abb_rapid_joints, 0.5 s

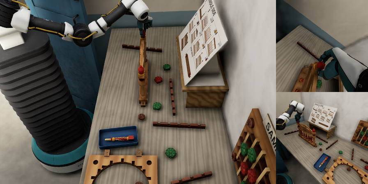R joints 52 13 63 38 -93 -48, 631 -263 244, -1 0 -100, 65 76 -1, 26, tips 15 26 124, 24 66 126, 6 68 125, -10 40 66, -21 40 59. Torso joints 448. Base. Camera 42 -1302 1024, 31 61 -73, 86 -51 -6
MoveAbsJ [52.2,13.0,62.9,38.4,-92.5,-48.5], vmax, fine, tool0;
g_MoveTo 25.6;
Set_thumb [15.0,26.2,124.0];
Set_index [24.3,66.0,125.6];
Set_middle [5.9,67.5,125.2];
Set_ring [-10.2,40.2,65.9];
Set_little [-21.2,39.6,59.0];
Set_torso [447.9];
Set_base [0.0,0.0,0.0];

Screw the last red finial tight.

MoveAbsJ [41.0,3.3,79.4,0.3,-83.3,3.0], vmax, fine, tool0;
g_MoveTo 9.9;
Set_thumb [15.9,38.3,121.1];
Set_index [23.3,61.0,124.0];
Set_middle [5.9,61.6,123.4];
Set_ring [-10.2,40.2,61.5];
Set_little [-20.9,39.6,54.5];
